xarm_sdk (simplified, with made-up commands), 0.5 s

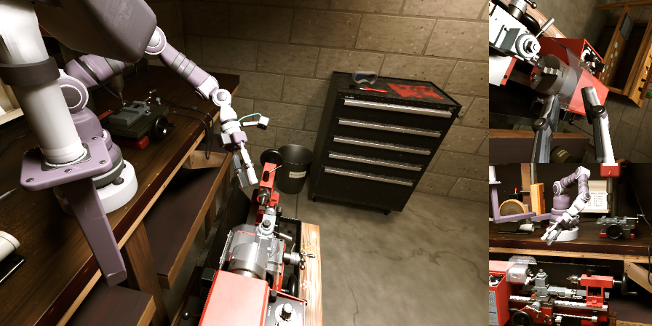R 279 -223 1117, -7 -74 -67, 14 -67 73, 24. Camera 26 -574 1465, 47 67 -58, 84 -54 5
arm.set_servo_cartesian([279.1, -222.7, 1117.5, 132.5, 9.0, 2.4])
arm.set_gripper_position(224)

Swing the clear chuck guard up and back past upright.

arm.set_servo_cartesian([285.8, -279.6, 1053.3, 119.3, 11.4, 2.0])
